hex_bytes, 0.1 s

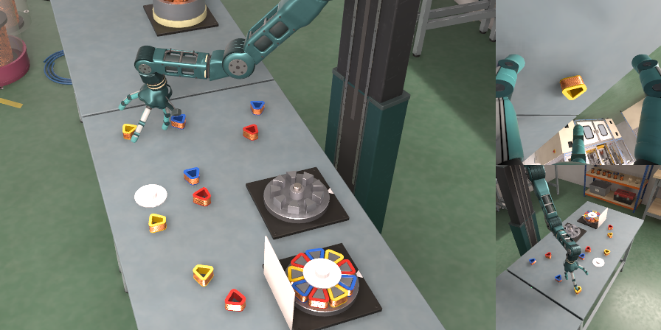R -324 1232 1605, -44 90 -5, -82 -43 -39, 148, tips 0 -84 153, 73 42 153, -73 42 153. Base. Camera 1296, 0 66 75, 100 0 0

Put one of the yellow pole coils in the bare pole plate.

8038098098008008000008008008008008008008008008008C27FE79E
